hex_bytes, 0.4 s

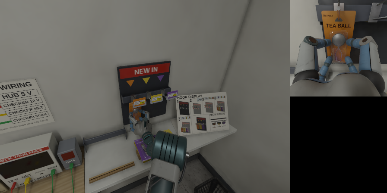R -55 511 630, -40 -7 91, 63 71 33, 67, tips 0 -43 157, 43 0 157, 0 44 157, -43 0 157. Base. Camera 729, 0 50 87, 100 0 0

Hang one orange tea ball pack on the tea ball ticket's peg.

7FB80782882580F7F8A8580072683D95B8008887F39608806B880087E800800800
